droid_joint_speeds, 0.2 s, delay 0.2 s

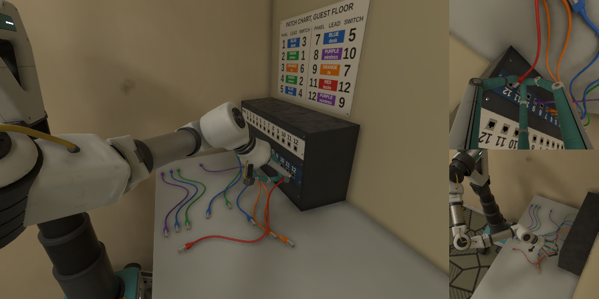R joints 43 50 -70 103 30 -44 -47, 688 -184 917, 63 26 -73, -37 93 1, 7, tips 0 -21 198, 4 1 199, -5 0 199. Torso joints 482. Base. Camera 395 -685 1262, 22 89 -40, 96 -27 -6

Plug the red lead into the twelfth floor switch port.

[0.07, -0.02, -0.01, -0.06, 0.15, -0.03, -0.07, 0.94, 0.000, 0.000, 0.000, 0.000, 0.000, 0.000, 0.000, 0.000, 0.000, 0.000, 0.000, 0.000, 0.00]
